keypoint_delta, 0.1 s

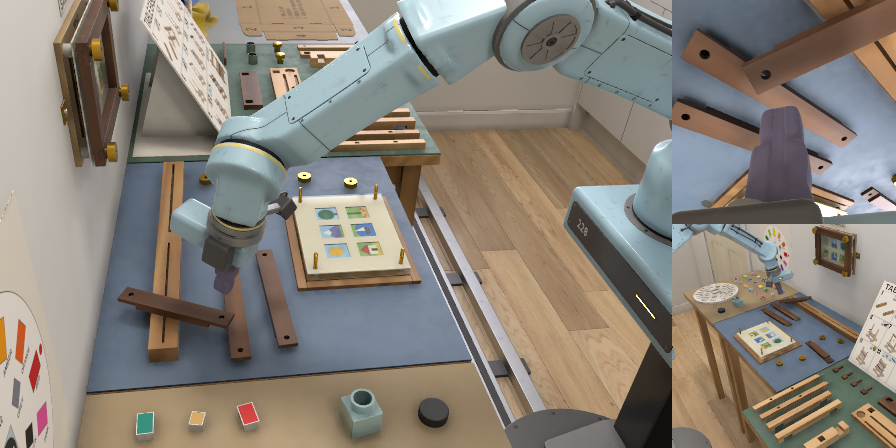R -111 551 665, -20 98 9, -89 -22 41, 0. Base. Camera 640, 3 56 83, 100 -6 0

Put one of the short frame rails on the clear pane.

R508503493527508505456485523 B500500500
